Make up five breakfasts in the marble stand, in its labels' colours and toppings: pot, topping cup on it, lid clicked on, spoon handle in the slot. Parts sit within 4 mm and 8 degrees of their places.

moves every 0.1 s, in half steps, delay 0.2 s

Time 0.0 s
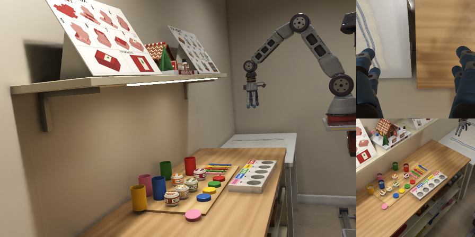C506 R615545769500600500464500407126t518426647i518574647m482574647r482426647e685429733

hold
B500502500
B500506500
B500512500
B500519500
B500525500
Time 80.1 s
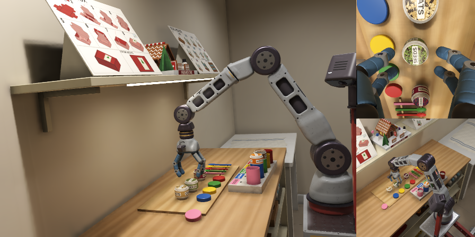C506 R503595578500600500407500536062t519461647i518540647m482539646r482460647e583486557

R502544499t500505500i500495500m500495500r500505500
R502536499t500505500i500495500m500495500r500505500
R500528500t500505500i500495500m500495500r500505500
R500518500t500505500i500495500m500495500r500505500
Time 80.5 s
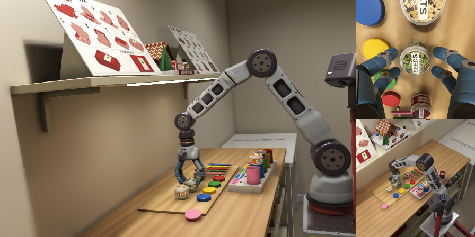C506 R503604578500600499407500536050t519467647i518534647m482533646r482466647e579488558

Rt500505500i500495500m500495500r500505500
Rt500505500i500495500m500495500r500505500
Rt500505500i500495500m500495500r500505500
Rt500501500i500499500m500499500r500501500
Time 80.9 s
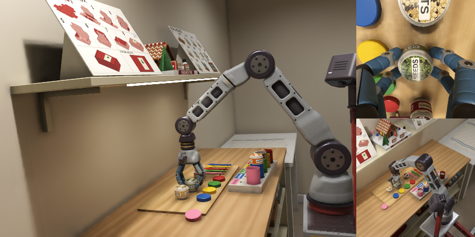C506 R503605578500600499407500536041t519472647i518529647m482529647r482471647e578489558

Rt500504499i500494499m500494499r500506499
Rt500507498i500489497m500489497r500511497
R502490499t500510497i500485496m500486496r500514496
R508472500
R527458498
R547456496500502500500
R569458494
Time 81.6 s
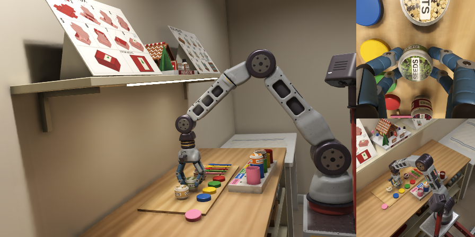C506 R504601578500600500407500536038t519474646i518527646m482527646r482473646e582487557

R588460492500502500500
R600460492500502500500
R602460492500504500500
R602460492499504498500
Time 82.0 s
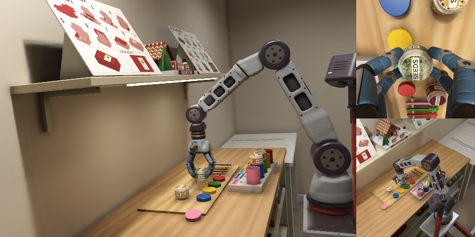C506 R520593577499600500407500537037t519474646i518527646m482527646r482473646e600478554

R602462492
R602464492499502498500
R600464492500504500500
R598474491
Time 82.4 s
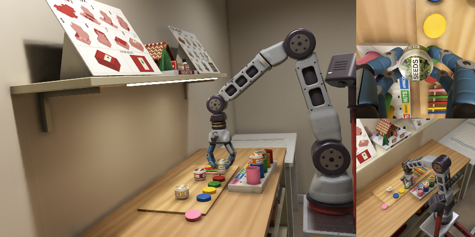C506 R542585575500600499408500539037t519474646i518527646m482527646r482473646e622473548

R596488492499502498500
R579502493499502498500
R555512496
R527512498
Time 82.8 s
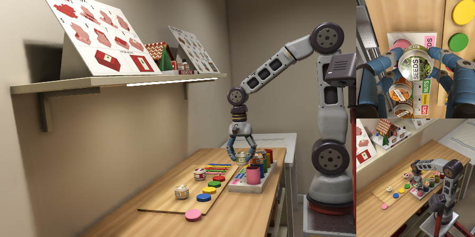C506 R562580573499600499409500541037t519474646i518527646m482527646r482473646e641473540

R510506499
hold
hold
R498500501
